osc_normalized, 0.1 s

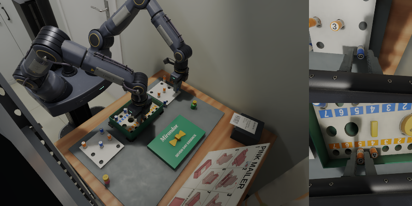R 529 14 73, 1 1 -100, -1 100 0, 15. L 528 320 56, 0 0 -100, -1 100 0, 28. Base. Camera 902 -371 784, -41 53 -75, 77 64 3

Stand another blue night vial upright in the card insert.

[-0.001, 0.000, -0.040, 0.000, 0.000, 0.000, 0.78, 0.001, 0.001, -0.004, 0.000, 0.000, 0.000, 0.78, 0.000, 0.000, 0.000]
